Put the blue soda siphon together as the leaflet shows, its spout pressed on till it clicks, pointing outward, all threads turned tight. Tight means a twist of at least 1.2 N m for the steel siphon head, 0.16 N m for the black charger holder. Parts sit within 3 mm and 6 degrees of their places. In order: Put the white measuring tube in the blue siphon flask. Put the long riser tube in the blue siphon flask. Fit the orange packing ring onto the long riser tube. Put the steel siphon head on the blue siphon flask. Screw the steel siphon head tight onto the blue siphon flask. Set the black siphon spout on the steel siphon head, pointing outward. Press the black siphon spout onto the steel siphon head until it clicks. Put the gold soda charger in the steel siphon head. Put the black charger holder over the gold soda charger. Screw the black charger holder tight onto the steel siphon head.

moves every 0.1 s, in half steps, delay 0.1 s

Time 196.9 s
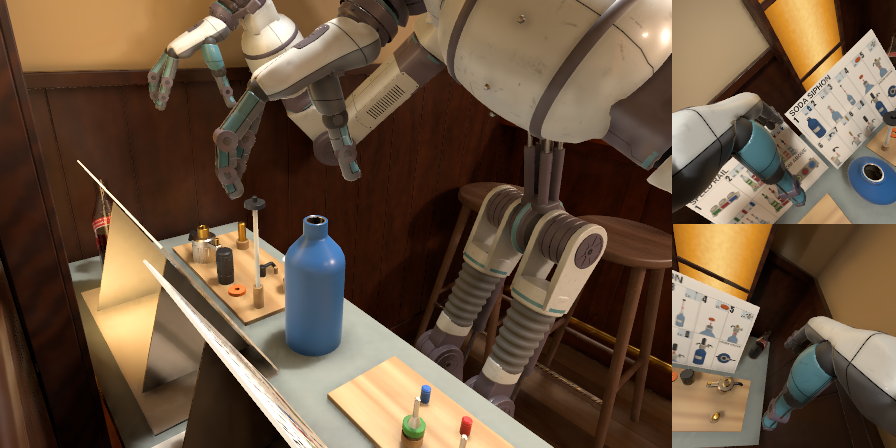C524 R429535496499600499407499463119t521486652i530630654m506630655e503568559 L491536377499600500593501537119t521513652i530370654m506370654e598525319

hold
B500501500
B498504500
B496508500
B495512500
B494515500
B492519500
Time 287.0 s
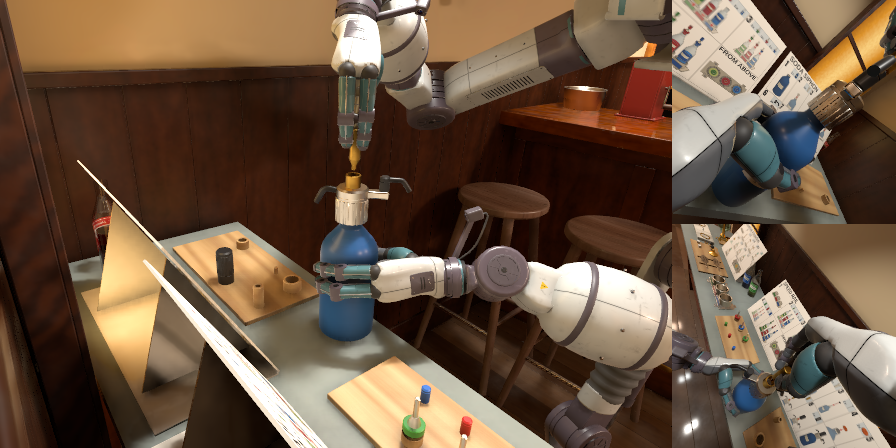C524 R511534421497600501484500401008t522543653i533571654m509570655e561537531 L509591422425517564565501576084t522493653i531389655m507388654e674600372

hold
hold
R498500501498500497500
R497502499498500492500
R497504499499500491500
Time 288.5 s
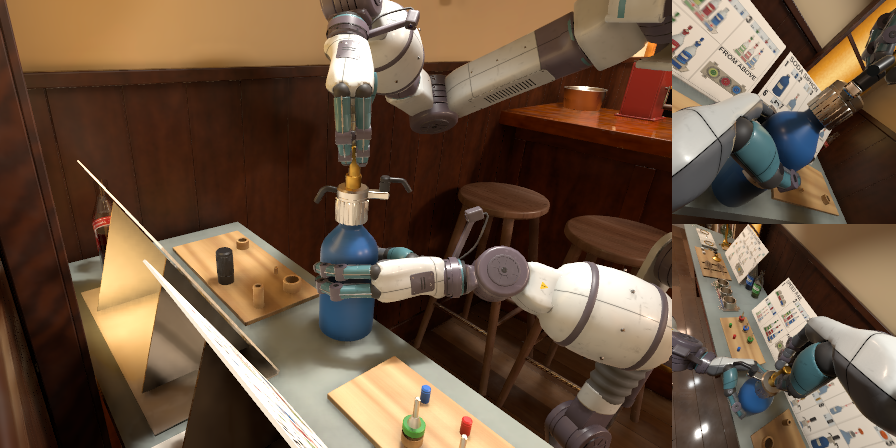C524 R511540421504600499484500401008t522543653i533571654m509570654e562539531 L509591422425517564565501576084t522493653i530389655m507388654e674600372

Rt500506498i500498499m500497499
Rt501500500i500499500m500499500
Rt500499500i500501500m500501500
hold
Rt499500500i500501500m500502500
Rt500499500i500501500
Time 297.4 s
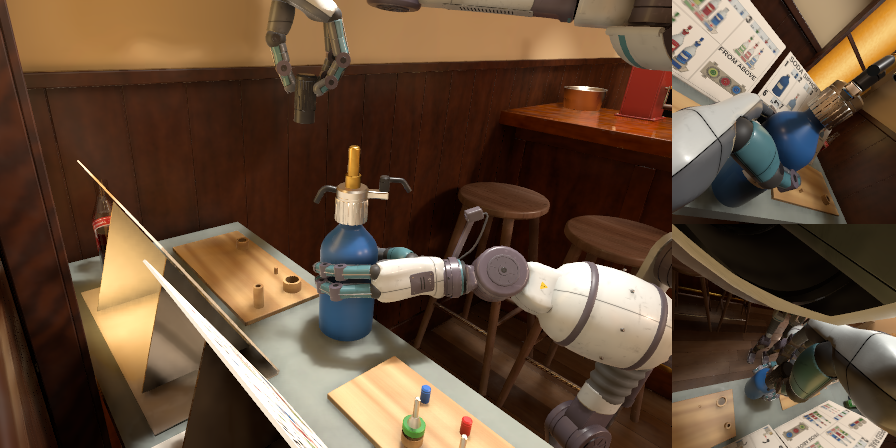C524 R493515430497600498600503506023t522538653i534580654m509582654e533474512 L509591422425517564565501576084t522493653i530389655m507388654e674600372

R583494459502444499500e499442478
R571522466501450497500e496458477
R545534479499462498500e498466480
R522534490499476498500e500474484
R507524496499488498500e501478490
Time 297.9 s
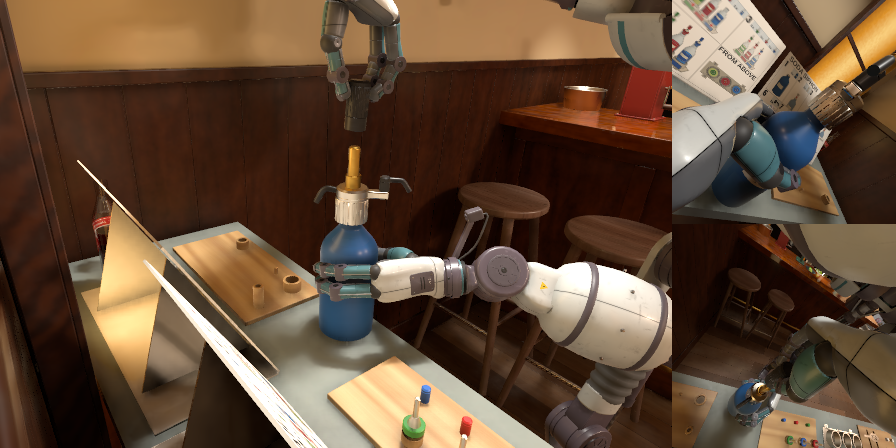C524 R511518422498600498587503549023t522538653i534580654m509582654e533459507 L509591422425517564565501576084t522493653i530389655m507388654e673600372

R502516499e500484493
hold
R498500501500500500500
hold
hold
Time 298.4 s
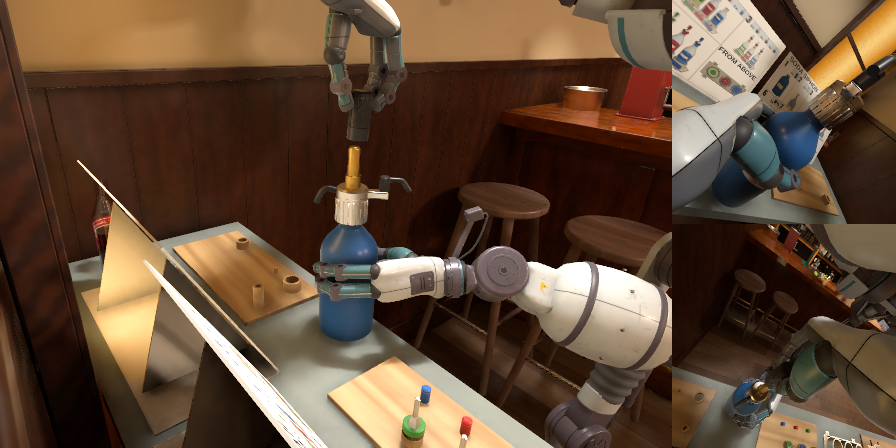C524 R511521421498600498586502552023t522538653i534580654m509582654e533455505 L509591422425517564565501576084t522493653i530389655m507388654e673600372

R496502498e499494494
R494502494502500499500e498484485
R492504491502500496500e497482479
R492506491502500496500e496484477
R495514496e497496486
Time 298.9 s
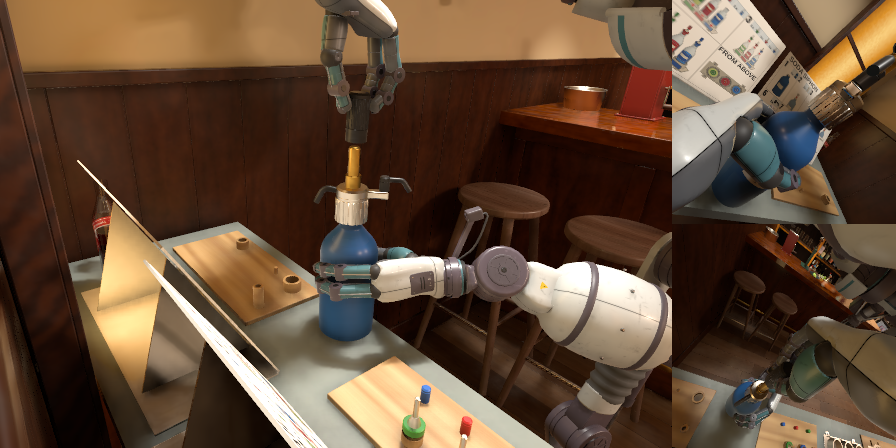C524 R510521420500600499586500552023t522538653i534580654m509582654e532453503 L509591422425517564565501576084t522493653i530389655m507388654e674600372

R497520499e496506493
R498524501e496510498
R500526500e496510498
R500526500
R498528501
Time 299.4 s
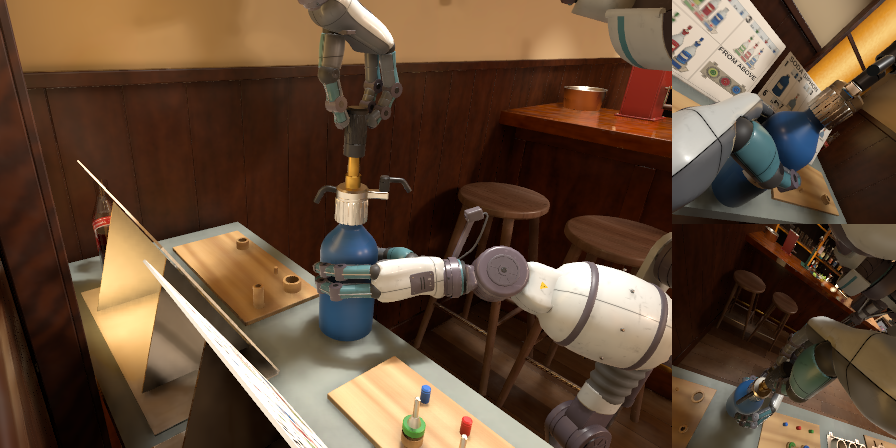C524 R510526420500600500586500552023t522538653i534580654m509582654e532454501 L509591422425517564565501576084t522493653i530389655m507388654e674600372

R498526501
R500524500500504500500
R500520500500522500500
R498518501500544500500e505510520
R499516503500564500500e511508535
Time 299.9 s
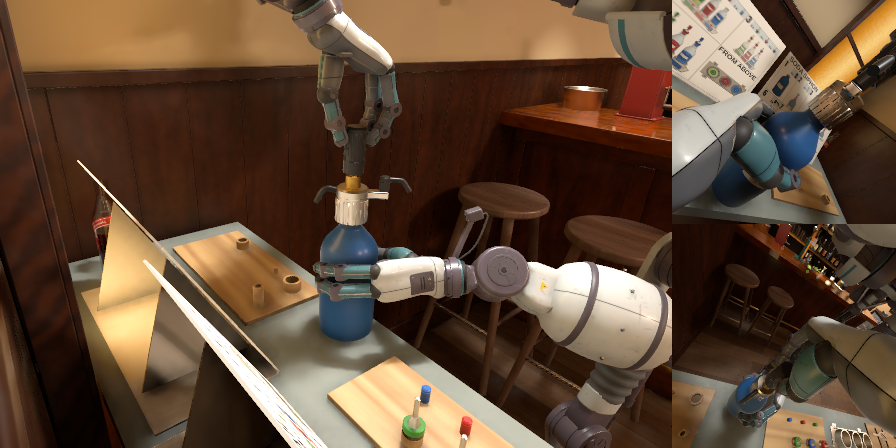C524 R510534420500600500591500541023t522538653i534580654m509582654e531458501 L509591422425517564565501576084t522493653i530389655m507388654e674600372

R500516504500572500500e515522551
R500514504499566498500
R499510503497554499500
R500504500498530501500
hold
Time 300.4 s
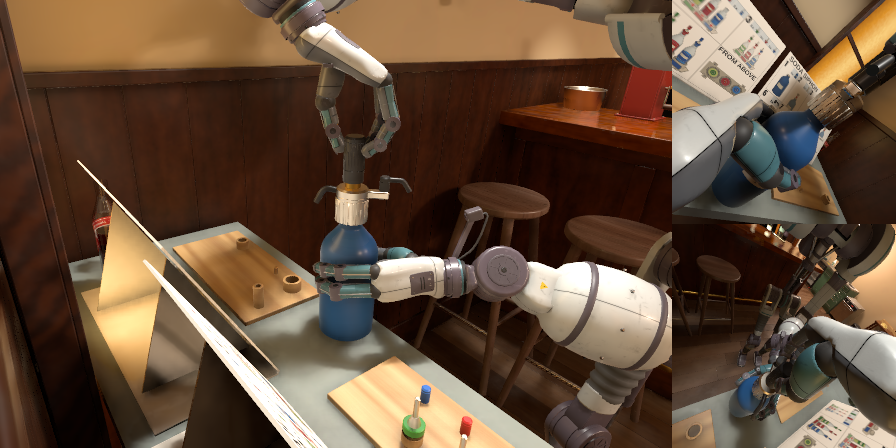C524 R510537420500600500599500489023t522538653i534580654m509582654e535462513 L509591422425517564565501576084t522493653i530389655m507388654e674600372

R499502498497502499500
hold
R500500500500506500500
R502500499501536502500e513496527
R503498498501568502500
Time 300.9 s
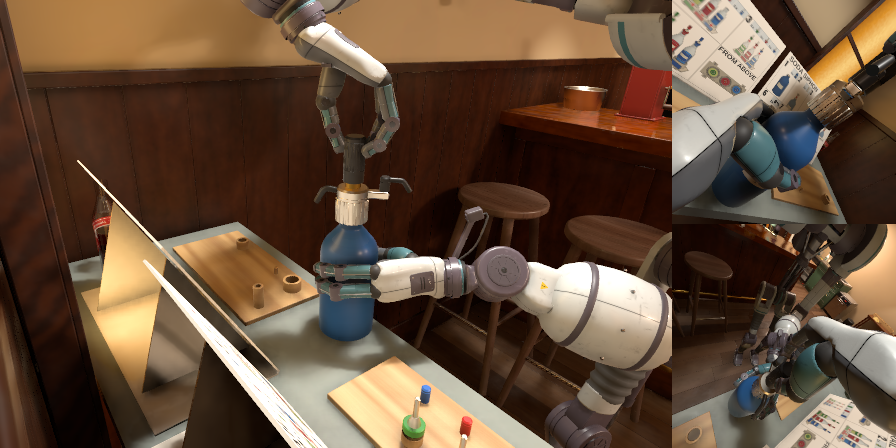C524 R510537420500600500598500480023t522538653i534580654m509582654e535463514 L509591422425517564565501576084t522493653i530389655m507388654e673600372

R505498501501592502500e547502582
R504498502498606501500
R501498502498606501500e564496592
R500498500498600501500
R501498497497588502500e554496566
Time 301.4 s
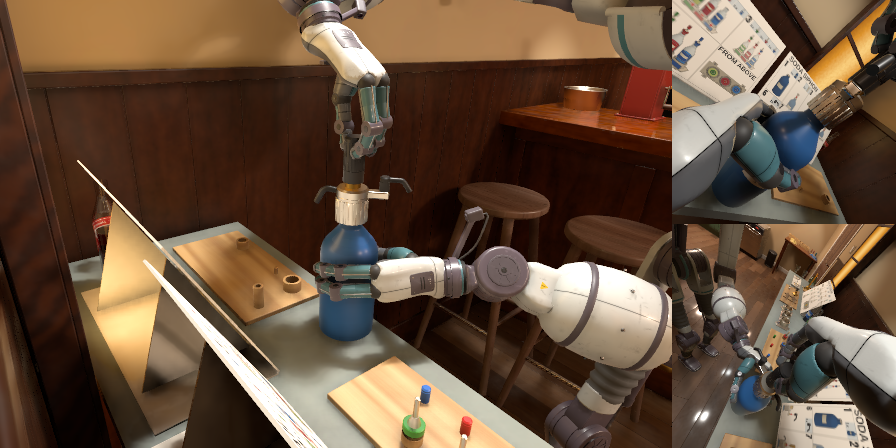C524 R511537421500600502553502415023t521537653i534580654m509582654e547462534 L509591422425517564565501576084t522492653i530389655m507388654e674600372

R501498497497576502500
R500498500497568502500e538488538
R500498500497564502500
R500498500499560503500
R499498498499558503500
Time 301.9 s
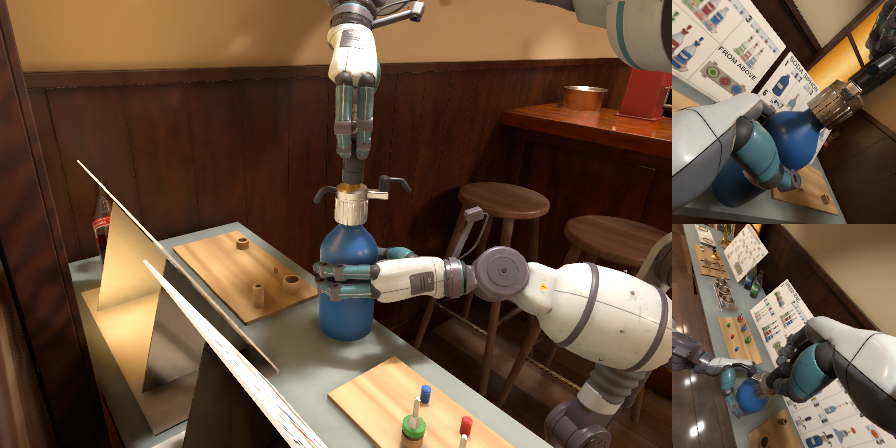C524 R511537420501600500479500402023t521537653i534580654m509582654e559459547 L509591422425517564565501576084t522493653i530389655m507388654e673601371

R501498497499558503500e511514512
R499498498501560502500e503536510
R498498501501562502500t504521494i498490497m500489496e496544505
R498498501501564502500e486542496
R499498498501568502500
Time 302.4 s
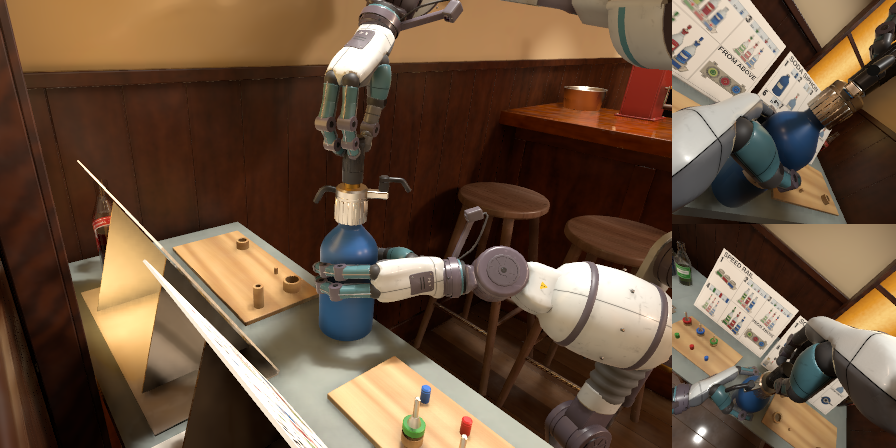C524 R511537420501600500434501425023t521537653i534580654m509582654e561464549 L509591422425517564565501576084t522493653i530389655m507388654e673600372

R499498498501576502500
R498498497502582503500
R499498498504588502500
R497498499503596501500e431472404
R497498499503602501500
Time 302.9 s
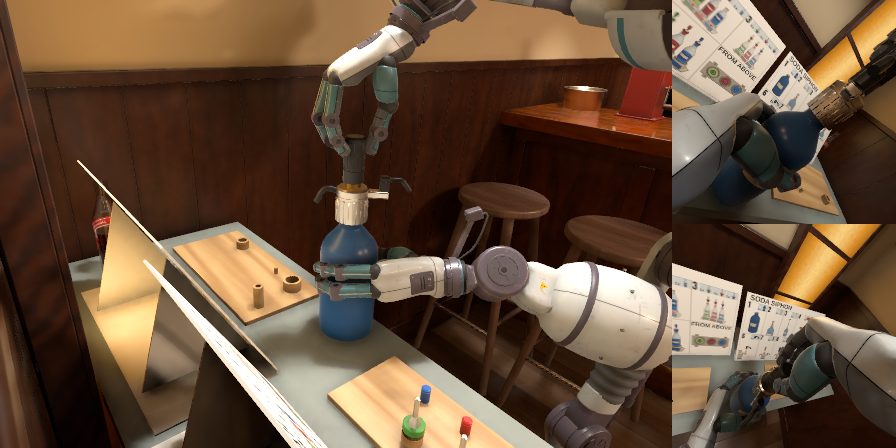C524 R511537420501600498400501497023t522537653i534580654m509582654e551465539 L509591423425517564565501576084t522493653i530389655m507388654e673600372

R496498498505606501500e430476381
R499498498505606501500e438472379
R499498498504598500500e457444389
R500498500506578499500e474428407
R500496500506544499500
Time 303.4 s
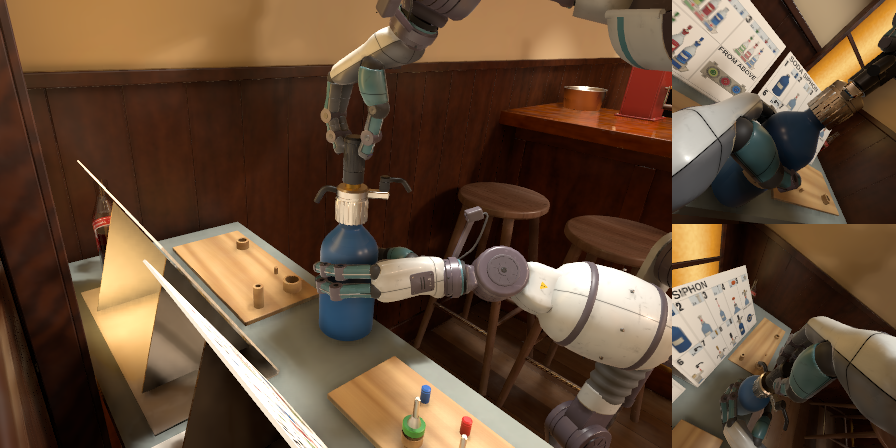C524 R511537420500600497433502574023t523537653i534580654m509581654e535457512 L509591423425517564565501576084t522493653i530389655m507388654e674600372

R500498500504514500500e496482477
R499498503
Rt501521493
Rt501514496i498493498m500493497
Rt500503499i500498499m500498499
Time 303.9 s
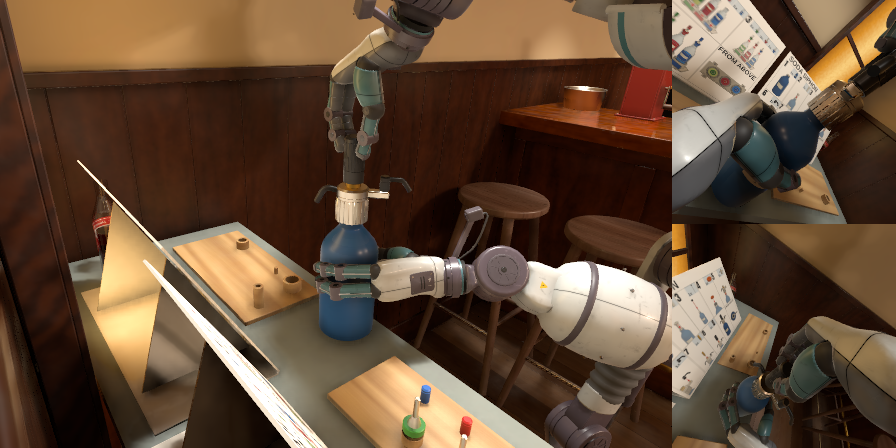C524 R511537420500600500448500586023t523537653i534580654m509581654e534451504 L509591423425517564565501576084t522493653i530389655m507388654e674600372

Rt500499500i500501500m500501500
hold
Ri500501500m500501500
Rt500499500i500501500m500501500
Rt500497500i500504500m500504500
Rt499493500i500506500m500505500
Ri499506500
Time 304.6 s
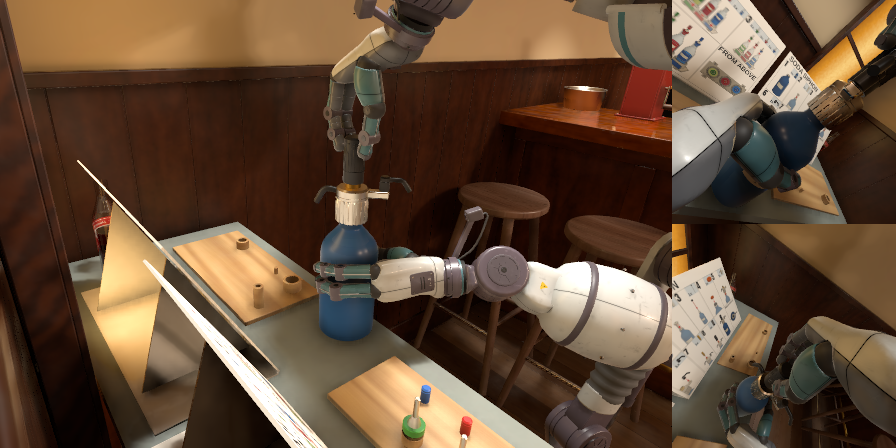C524 R511537420500600500448500586032t523533653i534584654m509585654e534450504 L509591423425517564565501576084t522493653i530389655m507388654e674600372

Rt499497500i499503501m500501501
R498500501500490500500i500500501
R497498502499458498500
R498496504499424498500i500499500e529496566
R500498504498402501500
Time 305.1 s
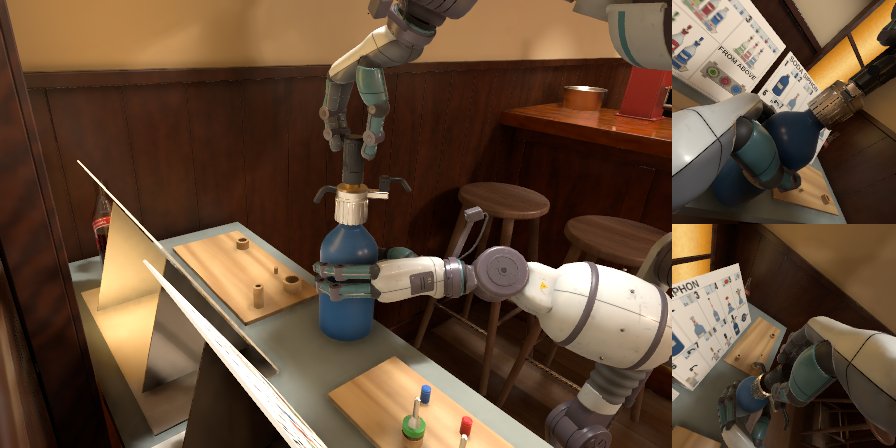C524 R511537420501600500431500572039t522528653i534588655m509587655e535451508 L509591422425517564565501576084t522493653i530389655m507388654e674600372

R501500502498392501500e556516613
R499498503497392499500
R498498501497398499500e569534613
R501502502496406500500
R500500500496414500500e560532581
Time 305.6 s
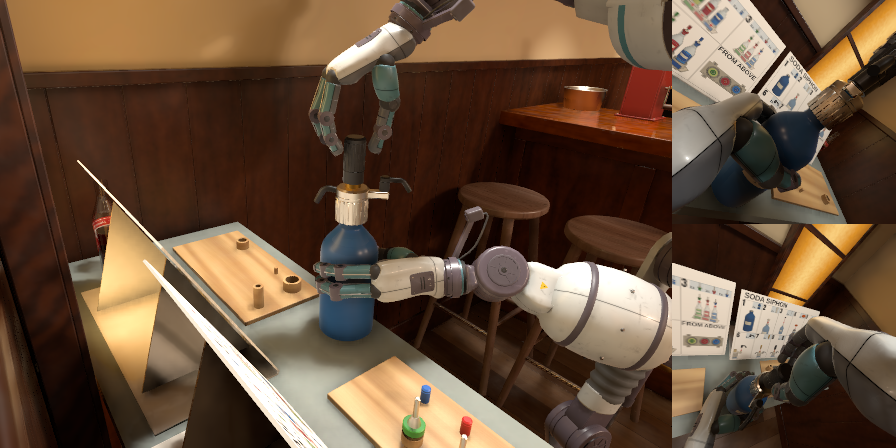C524 R511536420501600502401501484039t522528653i534587655m509587655e549455534 L509591422425517564565501576084t522493653i530389655m507388654e673600372

R498500501496420500500
R496500500495428499500
R497502502496434498500
R497500502496438498500e518506520
R497500499497438499500
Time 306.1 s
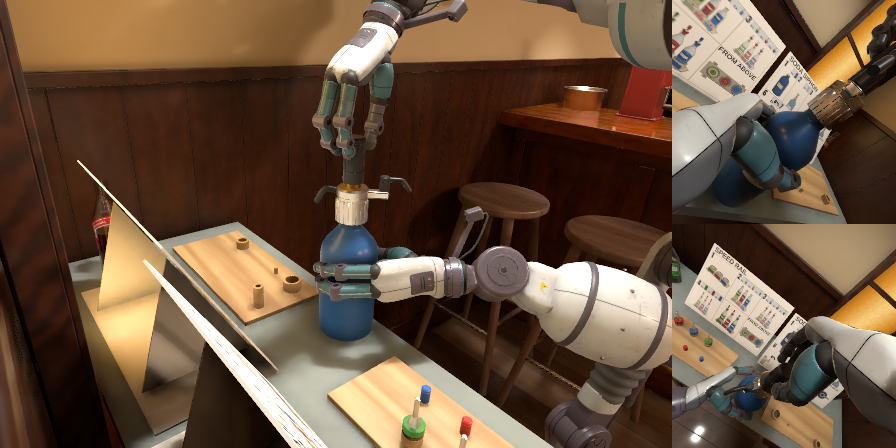C524 R511536421500600501430501428039t522528653i534587655m509587655e560461548 L509591422425517564565501576084t522493653i530389655m507388654e673600372

R497500499497440499500
R497500499498440497500e492528498
R496500500498440497500e484542493
R496502500499436498500
R497504499499432498500
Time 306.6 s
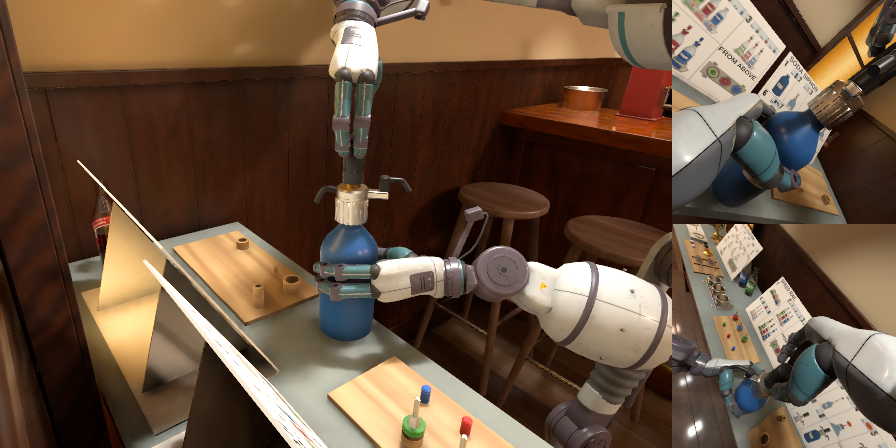C524 R511536421500600500480500402039t522528653i534587655m509587655e560466549 L509591422425517564565501576084t522493653i530389655m507388654e673600372

R499500498499430498500
R499502498501424497500
R497502499501412497500e443502433
R496502498501402497500
R497500495501394497500e434498404
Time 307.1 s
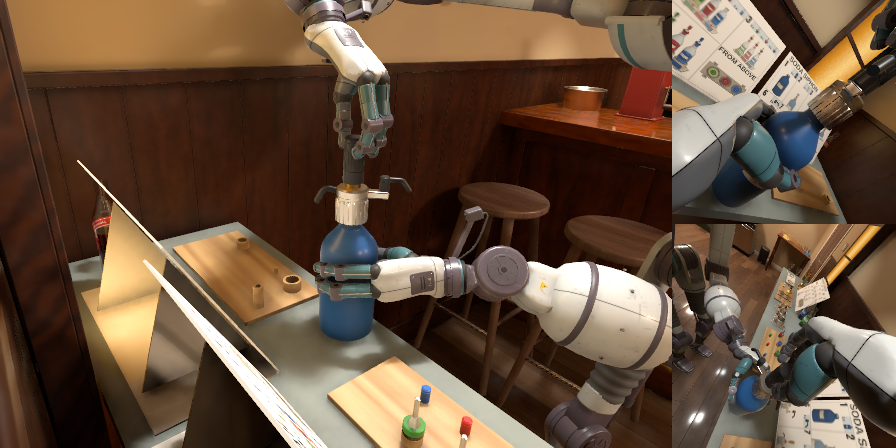C524 R511536421499600499557500418039t522528653i534587655m509587655e549469538 L509591422425517564565501576084t522493653i530389655m507388654e673600372

R500500496503388498500
R500500496503386498500e441486393
R499504498503388498500e450476397
R498500497504398500500
R498498497504416500500e473486433
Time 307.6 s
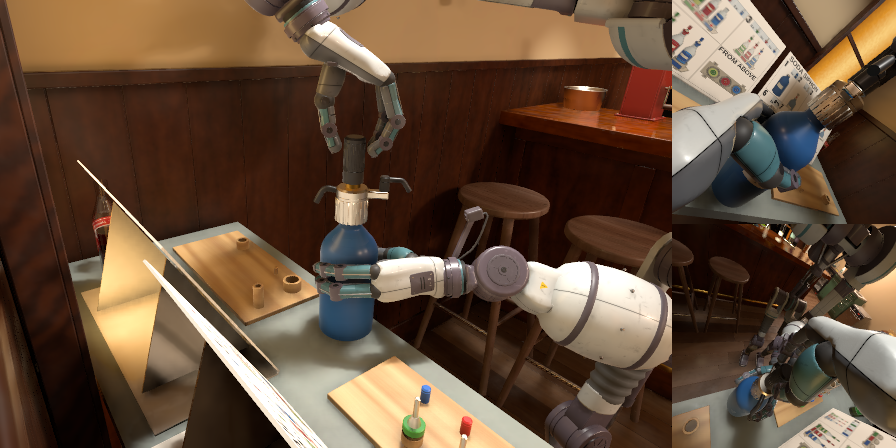C524 R510536421500600498600501507039t522528653i534587655m509587655e534467514 L509591422425517564565501576084t522493653i530389655m507388654e674600372

R502500499504452500500
R500500500
hold
hold
hold
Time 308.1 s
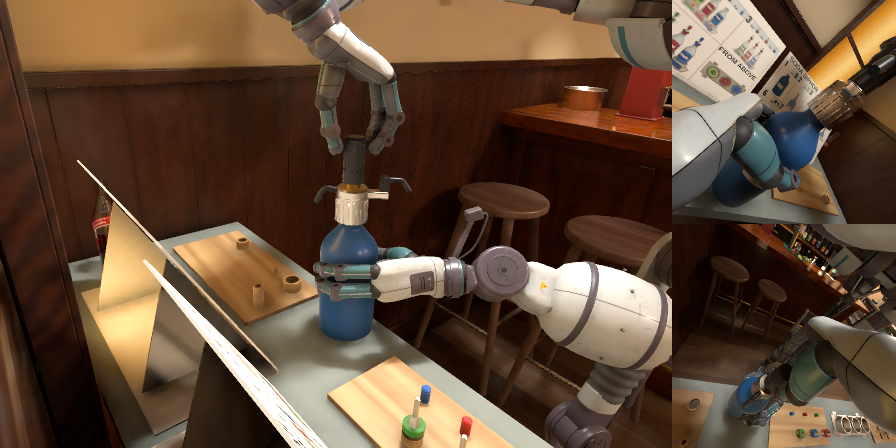C524 R511536420500600500593500536039t522528653i534587655m509587655e531466505 L509591422425517564565501576084t522493653i530389655m507388654e674600372

Ri500499500m500499500
Rt500504500i500496500m500495500
Rt500505500i500494500m500494500
Rt499505500i500494500m500494500
Rt499505500i500494500m500494500
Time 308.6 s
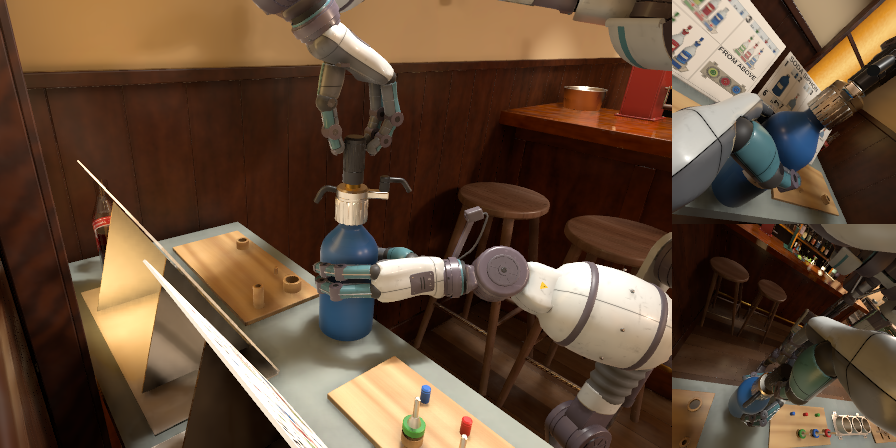C524 R511536420500600500593500536032t522531653i534584655m509583655e531466505 L509591422425517564565501576084t522493653i530389655m507388654e673600372

Rt500499500i500494500m500494500
Rt500499500i500497500m500499499
Rt501509498i499497499m500495498
Rt501519495i499494497m499493496
Rt501520494i499493497m499491496
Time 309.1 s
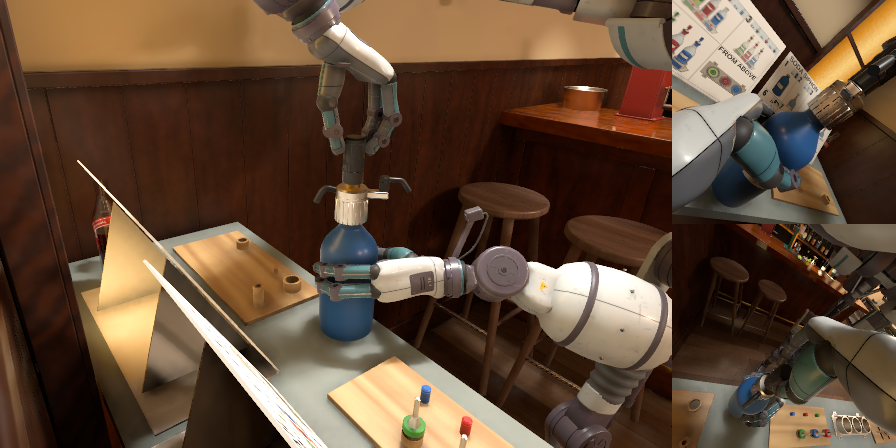C524 R511536420500600500593500536026t522533653i533579655m509579655e531466505 L509591422425517564565501576084t522493653i530389655m507388654e673600372

Rt501515496i499494498m499492497
R500500500500522500500
R500500500500556500500e514504536
R501500502500586500500t501515496i499493498
R501500502500604500500t501517496i499492498m500491497e537508580
R499500503497612499500t501519495i499491497m500490496e548504595
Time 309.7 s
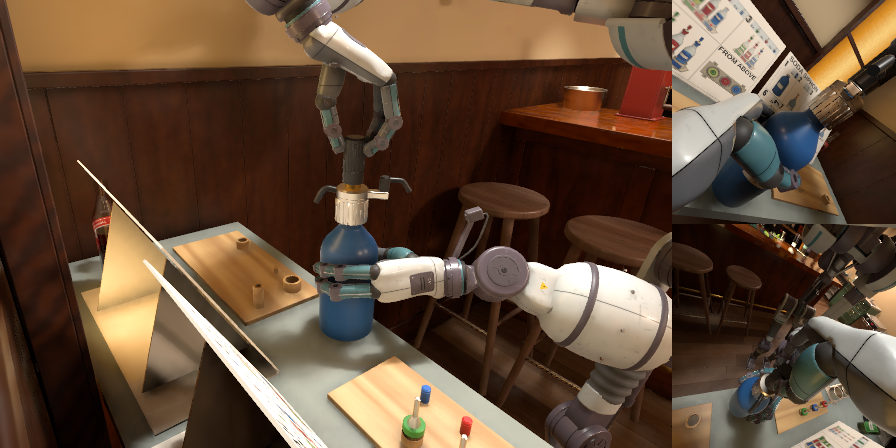C524 R511536420499600501600501499024t522535653i533579654m509579655e534467512 L509591422425517564565501576084t522493653i530389655m507388654e673600372

R498500501496614500500t502520494i499491497
R501500502497612502500m499489496e565506601
R499500503497606502500
R500500500496596500500e562500580
R500500500497584502500
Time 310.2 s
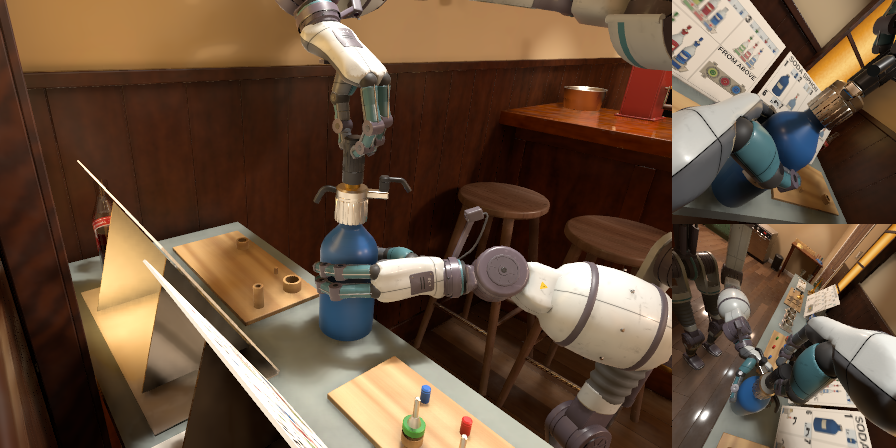C524 R511536420500600502558502419024t521535653i534578654m509579655e548467536 L509591422425517564565501576084t522493653i530389655m507388654e673600372

R501500502498576501500e548490551
R498500501498572501500
R500500500498566504500
R501500502499564503500
R501500502499562503500
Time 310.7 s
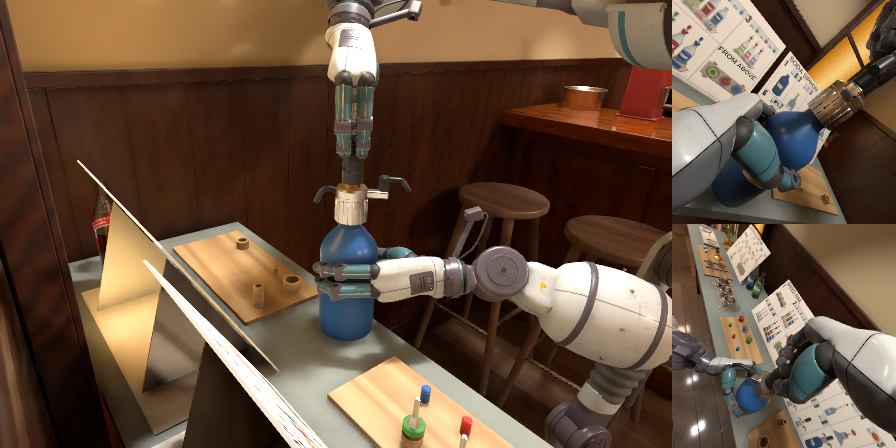C524 R511536420501600500481501402023t522535653i534578654m508579655e559465548 L509591422425517564565501576084t522493653i530389655m507388654e673600372

R500500500499562503500e509516511
R500500500501564502500
R498500501501566502500
R500500500501566502500
R500500500501572502500
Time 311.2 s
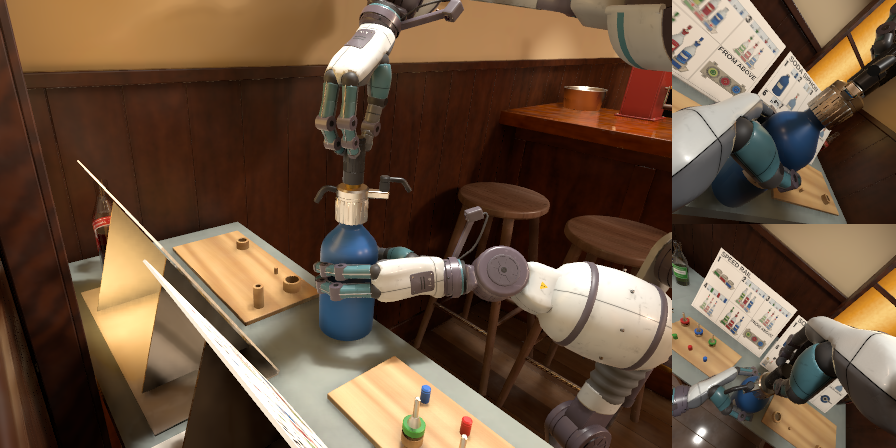C524 R511536420501600499429500430023t522535653i534578654m508579655e560467550 L509591423425517564565501576084t522493653i530389655m507388654e673600372

R500500500501578502500
R500500500503582501500t500519495m500489496e447476436
R501500497503592501500
R499500498504600502500e427468392
R499500498505608501500
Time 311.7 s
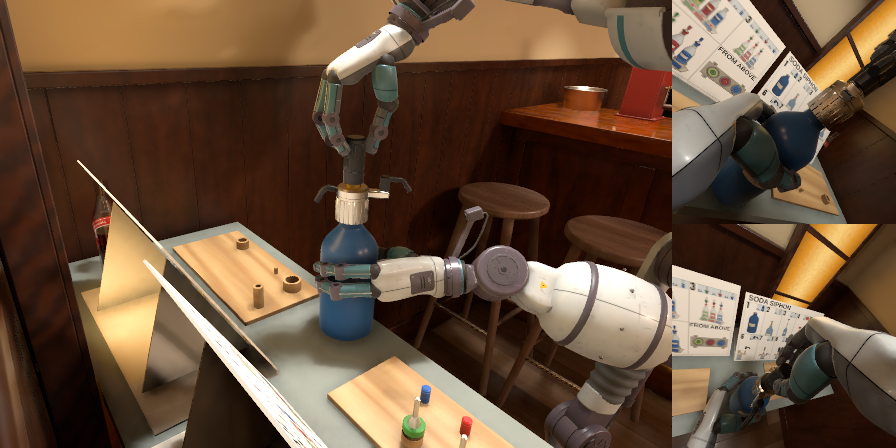C524 R511537421501600498400501498023t522535653i534578654m509579655e549463537 L509591423425517564565501576084t522493653i530389655m507388654e674600372

R499500498504612500500e431478376
R501502497506602499500e448454382
R502500499506588499500e466440397
R500500500504554500500e483456434
R500500500504520500500
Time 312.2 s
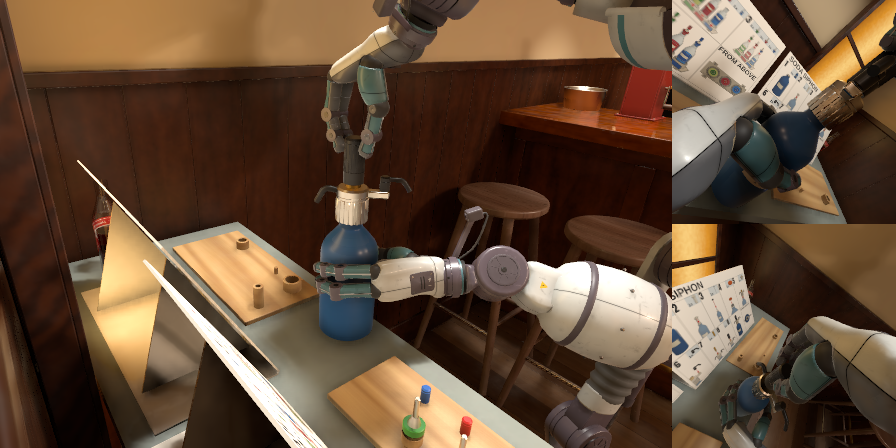C524 R511537420500600498435501576024t522535653i534578654m509579655e535453509 L509591423425517564565501576084t522493653i530389655m507388654e674600373

hold
hold
Rt500516496i498492498m500491497
Rt500506499i499497500m500497499
Rt500499500i500501500m500501500
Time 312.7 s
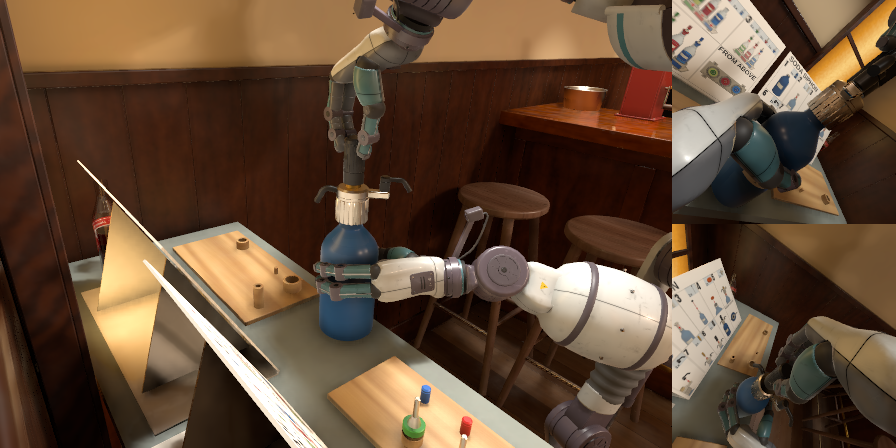C524 R511537420499600500448500585024t521535653i534578654m509579655e534451505 L509591423425517564565501576084t522493653i530389655m507388654e674600372

hold
Rm500501500
R500500500t500499500i500501500
Rt500498500i500502500m500503500
Rt500494500i500507500m500507500
Ri499507500
Rt500497500i499505500m500504499
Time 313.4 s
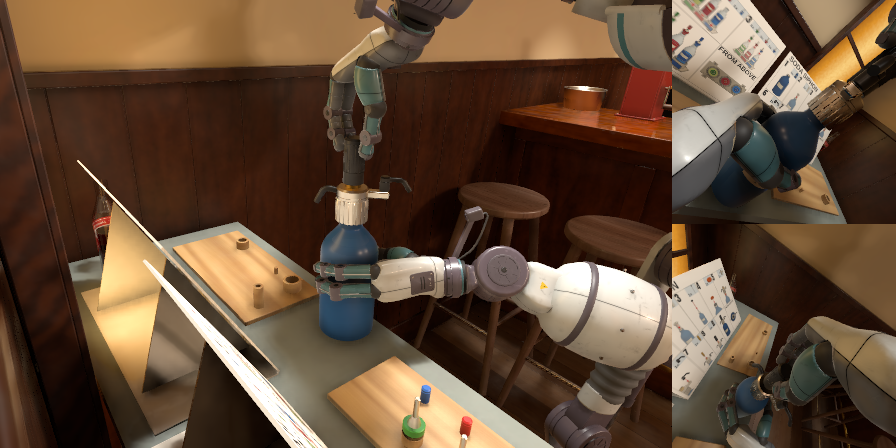C524 R511537420499600500448500585036t522529653i534585654m509586655e534451505 L509591423425517564565501576084t522493653i530389655m507388654e673600372

R499500498500496500500
R500500500500468500500t500501500
R498500501499434498500e525498555
R499498503499408498500
R500498504497394499500e555512607
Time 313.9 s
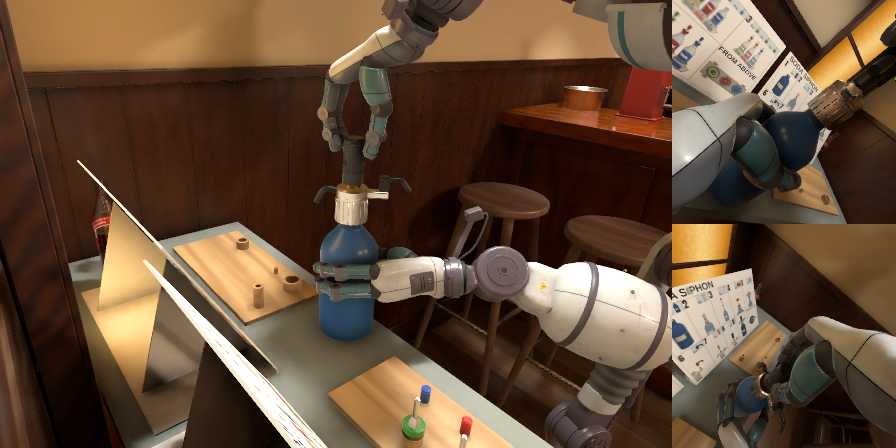C524 R511537420500600500423500563039t522528653i533588654m509588654e536451510 L509591422425517564565501576084t522493653i530389655m507388654e673600372

R500502504497392499500m500499500
R501500502497396502500e569532617
R499500503496404500500
R499500503496412500500
R498500501496418500500e555528568 Lt502465496i500523500m499511499
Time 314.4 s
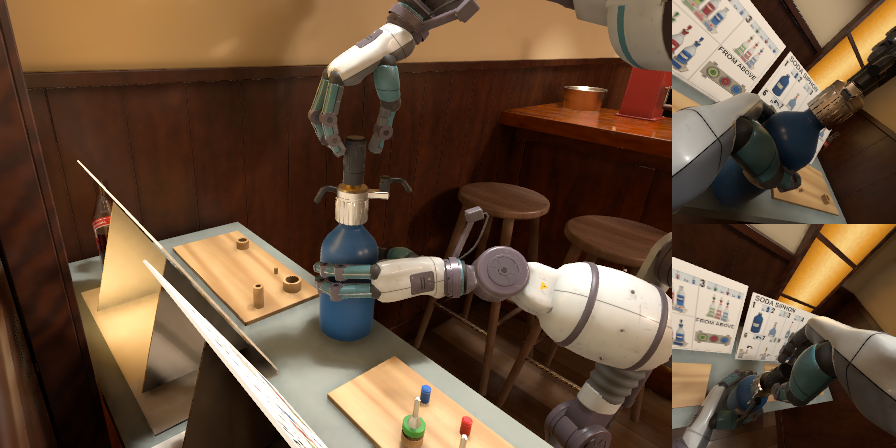C524 R511536420500600501404501473039t522528653i533588654m509587654e551457538 L509591422425517564565501576084t522493653i530389655m507388654e673600372

R498500501497426499500
R497498499496434498500
R496502500496438498500
R497500502496438498500
R497500502496440498500
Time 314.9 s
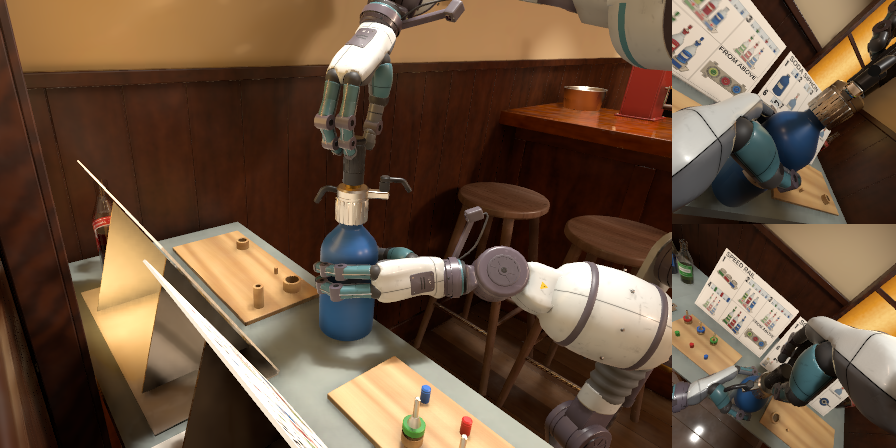C524 R511536420500600501436501423039t522528653i533588654m509587654e561462549 L509591422425517564565501576084t522493653i531389655m507388654e674600372

R496502500497440499500e496520500
R497502499499440498500e487532494
R498502501499438498500
R498500501499434498500
R499502498500430496500
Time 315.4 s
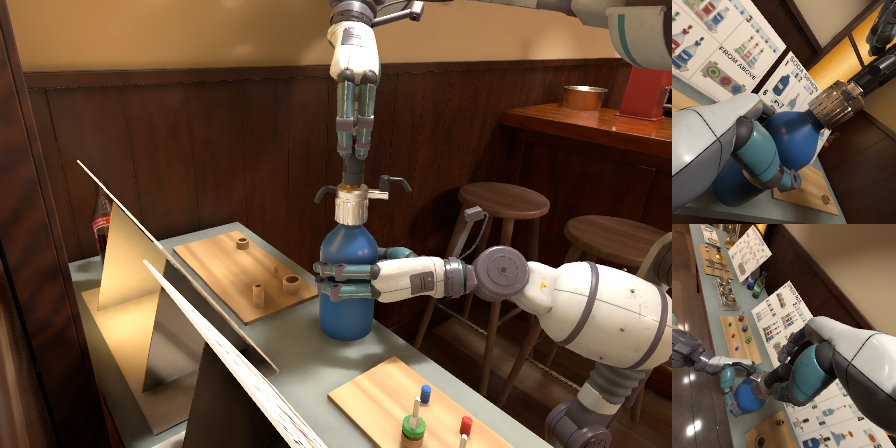C524 R511536421499600500494500400039t522528653i533588654m509587654e559467548 L509591422425517564565501576084t522493653i531389655m507388654e674600372

R498502497500426496500
R496502498501416497500
R497502499501406497500e439502426
R499502498501396497500
R498500497502390499500e434496402
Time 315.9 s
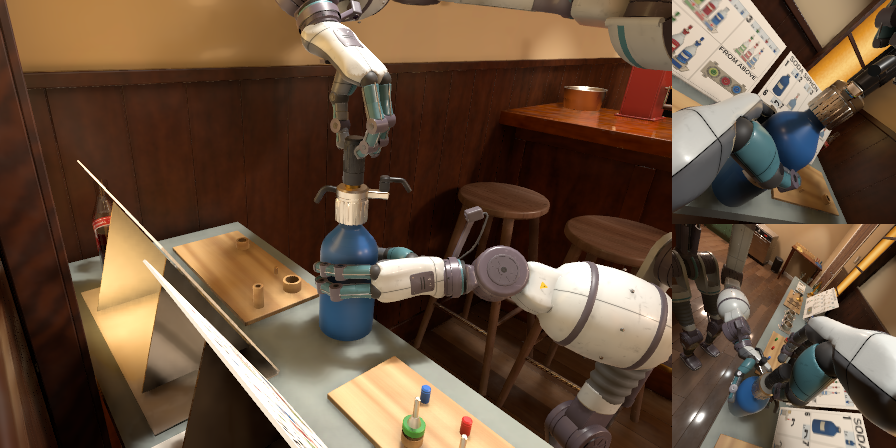C524 R511536421500600499567500425039t522528653i533588654m509587654e547470535 L509591422425517564565501576084t522493653i531389655m507388654e674600372

R498498497502386499500e439490394
R498498497503386498500e446478395
R501500497504396500500e458478407
R501502497504410500500
R499498498504442500500e482490453
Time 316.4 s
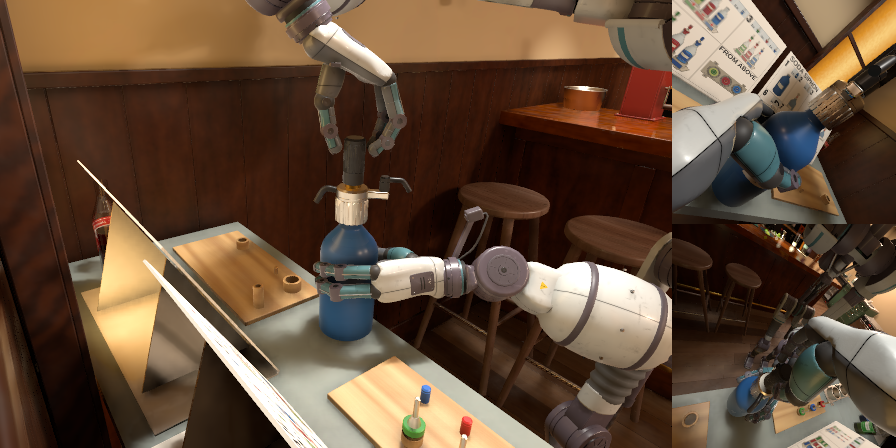C524 R511536420500600498599501517039t522528653i533588654m509587654e533467511 L509591422425517564565501576084t522493653i531389655m507388654e674600372

R498502501504476500500
hold
hold
R500500500t500501500
Rt500504500i500496500m500496500
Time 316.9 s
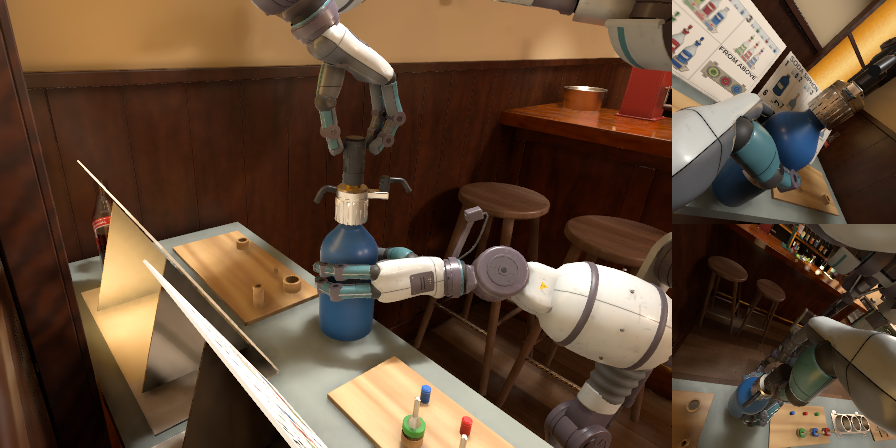C524 R511536420500600500594500535039t522528653i533588654m509587654e531466505 L509591422425517564565501576084t522493653i531389655m507388654e673600372

Rt500505500
Ri500496500m500496500
Rt499504500i500496500m500496500
Rt499499500i500496500m500496500
Ri500496500m500496500
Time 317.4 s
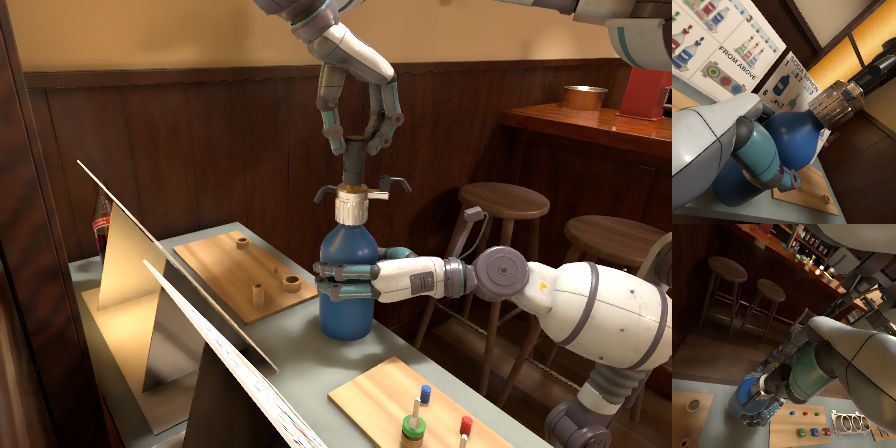C524 R511536420500600500594500535029t521533653i533582654m509582654e531466505 L509591422425517564565501576084t522493653i531389655m507388654e673600372

Ri500496500m500501500
Ri500496500m500501500
Rt500503500i500499500m500499500
Rt501511498i500497499m500495499
Rt501512497i499496498m500494498
R498502501500502500500 Li498523500
R498502501500530500500t501511497i499494498m500495498
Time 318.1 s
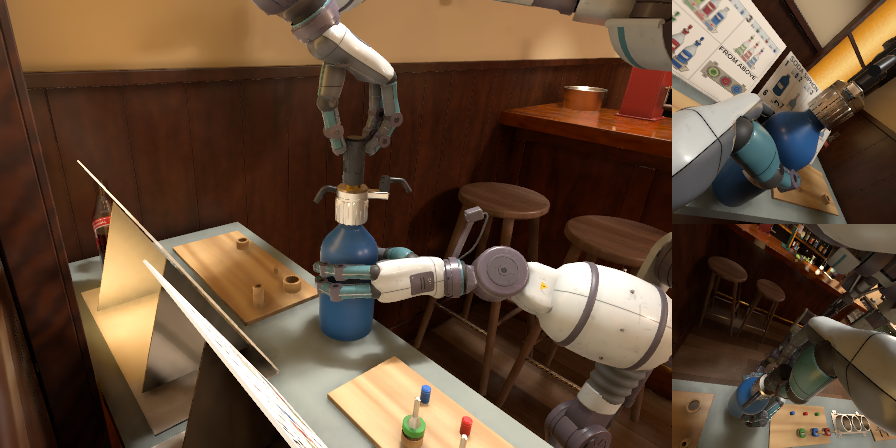C524 R511536420500600500594500535026t521534653i534579654m509579654e531466505 L509591422425517564565501576084t522493653i531389655m507388654e673600372

R499502503500564500500t501513497i499493498m499494498e517504541
R500502504500590500500t502516496m499493497
R499502503500606500500t502518496i499492498m499492497e540506586
R499502503498614501500t503520495i499491498m500491497
R499502503498614501500e562504605
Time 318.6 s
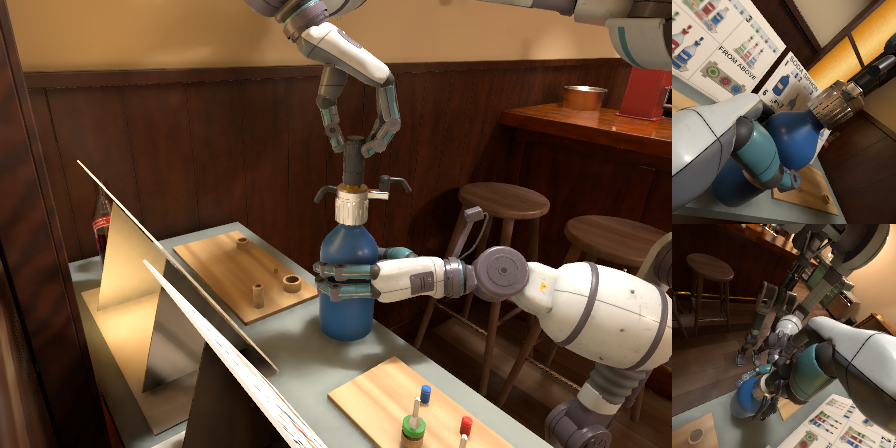C524 R511537420500600502596501473024t520534653i533578654m508579653e536467517 L509591422425517564565501576084t522493653i531389655m506388654e673600372

R500502504496610500500t503519495
R499502503497604502500e566500591
R499502503497594502500
R499502503497582502500
R499502503497574502500e547492549
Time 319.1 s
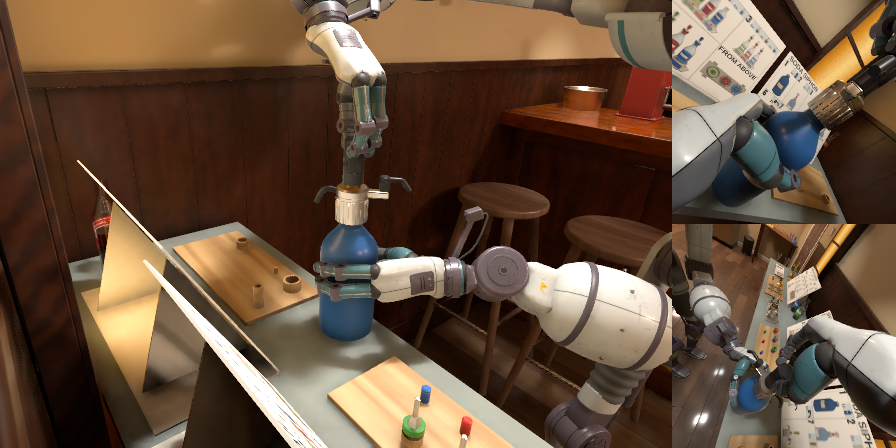C524 R511536421501600502530501405024t521535653i534578654m509579654e552467541 L509591422425517564565501576084t522493653i531389655m506388654e673600372

R501502502498570501500
R501502502498566501500
R501502502499564503500
R501502502499562503500
R500502500501562502500e507512512
